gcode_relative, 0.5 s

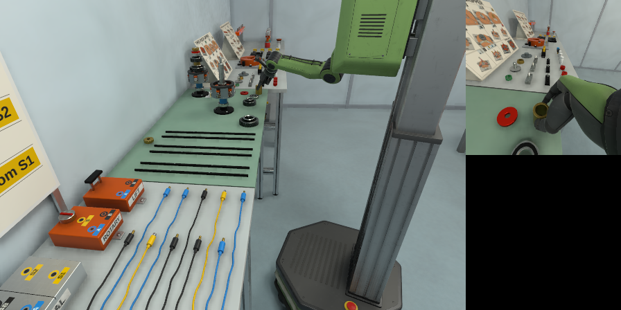R 573 -502 842, 47 5 -88, 10 -100 0, 18, tips 15 24 124, 16 69 125, 7 44 69, -10 40 61. Base. Camera 16 907 1303, 40 -76 -51, -90 -44 -4

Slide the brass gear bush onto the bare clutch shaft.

G91 G1 X7.6 Y9.4 Z29.0 A-0.1 B-0.6 C0.0 S3.4
M100 (middle) 0.0 0.1 -4.3
M100 (ring) 0.0 1.0 -2.8
